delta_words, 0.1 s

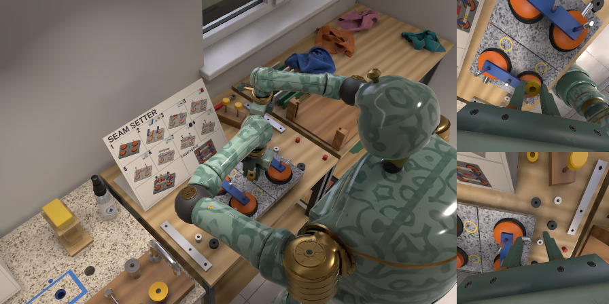R 132 979 957, 0 100 1, 36 -1 93, 40. L 94 960 708, 0 100 0, 92 0 -39, 29. Base. Camera 1123, 2 77 64, 100 -2 0

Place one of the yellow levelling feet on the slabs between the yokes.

R right 0 L right 23 down 27 away 5 cw 5 close 4 B500500500
